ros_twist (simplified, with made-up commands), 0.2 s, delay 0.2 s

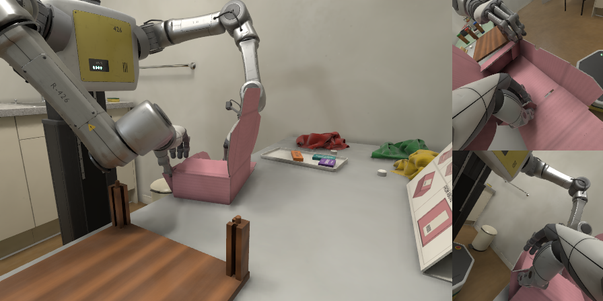R 523 -125 842, -23 43 -87, -36 80 49, 49, tips 13 18 134, 25 84 136, 6 84 135, -11 85 132. L 589 90 790, -9 23 -97, -5 97 23, 0, tips 18 -47 131, 25 -63 133, 6 -61 130, -18 -118 129. Base. Camera 980 -608 1037, -50 83 -24, 85 52 1

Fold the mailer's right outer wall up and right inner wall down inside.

right_twist: {linear: {x: 0.010, y: -0.038, z: -0.004}, angular: {x: -0.10, y: 0.30, z: 0.00}}
right_gripper: {position: 0.071}
right_thumb: {thumb_x: -0.002, thumb_y: -0.009, thumb_z: -0.004}
right_index: {index_x: 0.000, index_y: 0.000, index_z: 0.000}
right_middle: {middle_x: 0.000, middle_y: 0.000, middle_z: 0.000}
right_ring: {ring_x: 0.004, ring_y: -0.016, ring_z: -0.002}
left_twist: {linear: {x: 0.000, y: 0.000, z: 0.000}, angular: {x: 0.00, y: 0.00, z: 0.00}}
left_gripper: {position: 0.000}
left_thumb: {thumb_x: 0.000, thumb_y: 0.000, thumb_z: 0.000}
left_index: {index_x: 0.000, index_y: 0.000, index_z: 0.000}
left_middle: {middle_x: 0.000, middle_y: 0.000, middle_z: 0.000}
left_ring: {ring_x: 0.000, ring_y: 0.000, ring_z: 0.000}
cmd_vel: {linear: {x: 0.000, y: 0.000}, angular: {z: 0.00}}
